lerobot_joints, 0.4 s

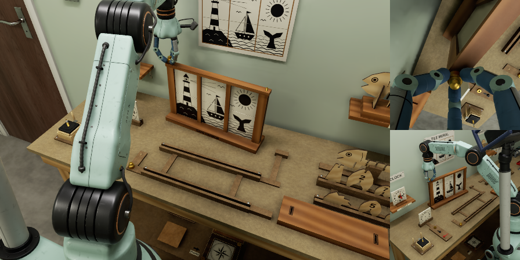R joints -16 32 54 -3 83 -162, 572 155 261, 0 0 -100, -100 4 0, 15, tips 0 -16 146, 13 8 147, -13 7 147. Torso joints 201. Base. Camera -248 -314 754, 68 31 -66, 40 -91 -1
{"j1.pos": -15.6, "j2.pos": 32.4, "j3.pos": 54.4, "j4.pos": -2.7, "j5.pos": 83.1, "j6.pos": -162.3, "grip.pos": 11, "thumb_x.pos": 0.0, "thumb_y.pos": -15.9, "thumb_z.pos": 146.5, "index_x.pos": 13.5, "index_y.pos": 8.2, "index_z.pos": 146.7, "middle_x.pos": -13.3, "middle_y.pos": 7.1, "middle_z.pos": 146.8, "t1.pos": 201.2, "forward.pos": 0.0, "left.pos": 0.0, "turn_left.pos": 0.0}

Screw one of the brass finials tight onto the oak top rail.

{"j1.pos": -15.5, "j2.pos": 32.2, "j3.pos": 54.6, "j4.pos": -2.7, "j5.pos": 83.0, "j6.pos": -126.1, "grip.pos": 0, "thumb_x.pos": 0.0, "thumb_y.pos": -7.3, "thumb_z.pos": 142.0, "index_x.pos": 2.6, "index_y.pos": 1.7, "index_z.pos": 140.6, "middle_x.pos": -1.9, "middle_y.pos": 1.1, "middle_z.pos": 140.2, "t1.pos": 201.2, "forward.pos": -0.1, "left.pos": -0.1, "turn_left.pos": 0.0}
